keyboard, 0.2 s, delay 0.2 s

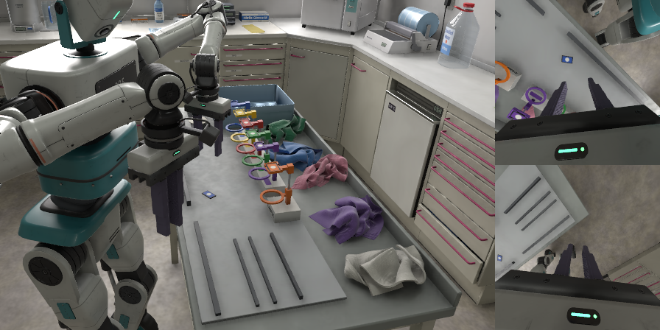R -126 485 640, 0 100 0, -51 0 -86, 24. L -97 601 1165, 1 100 4, -89 -1 45, 53. Base. Camera 738, 2 49 87, 100 -3 0

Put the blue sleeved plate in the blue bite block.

L> d2 f25 s14 k1 e3
